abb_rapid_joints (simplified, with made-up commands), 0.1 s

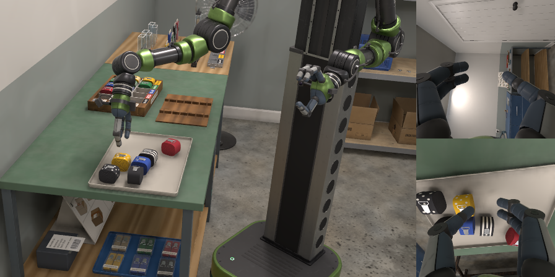R joints 11 22 66 30 -61 126, 643 -282 87, -1 -1 -100, -82 -57 2, 40, tips 0 -29 145, 12 28 147, -12 28 147. L joints 3 -41 136 2 -35 -9, 441 221 349, 99 -6 16, 17 11 -98, 55, tips 0 37 135, 12 -35 135, -12 -36 136. Torso joints 817. Base. Camera 1642 870 845, -70 -56 -44, -65 76 7
T_ROB_R: MoveAbsJ [10.9,21.9,65.6,30.4,-61.4,125.9], v10, fine, tool0;
T_ROB_R: g_MoveTo 39.8;
T_ROB_R: Set_thumb [0.0,-28.9,145.5];
T_ROB_R: Set_index [11.5,27.7,146.6];
T_ROB_R: Set_middle [-11.5,28.2,147.0];
T_ROB_L: MoveAbsJ [2.6,-40.7,135.7,1.5,-35.3,-9.4], v10, fine, tool0;
T_ROB_L: g_MoveTo 55.5;
T_ROB_L: Set_thumb [0.0,36.9,134.8];
T_ROB_L: Set_index [11.5,-35.4,135.5];
T_ROB_L: Set_middle [-11.5,-35.9,135.6];
Set_torso [817.1];
Set_base [0.0,0.0,0.0];

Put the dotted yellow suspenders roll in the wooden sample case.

T_ROB_R: MoveAbsJ [6.3,27.4,55.7,30.1,-54.9,127.8], v400, fine, tool0;
T_ROB_R: g_MoveTo 39.9;
T_ROB_R: Set_thumb [0.0,-29.1,145.5];
T_ROB_R: Set_index [11.5,27.2,146.4];
T_ROB_R: Set_middle [-11.5,28.3,146.9];
T_ROB_L: MoveAbsJ [2.6,-40.9,135.8,1.5,-35.2,-9.4], v10, fine, tool0;
T_ROB_L: g_MoveTo 55.2;
T_ROB_L: Set_thumb [0.0,36.9,134.4];
T_ROB_L: Set_index [11.5,-35.7,135.5];
T_ROB_L: Set_middle [-11.5,-36.3,135.6];
Set_base [-0.1,-0.1,0.0];
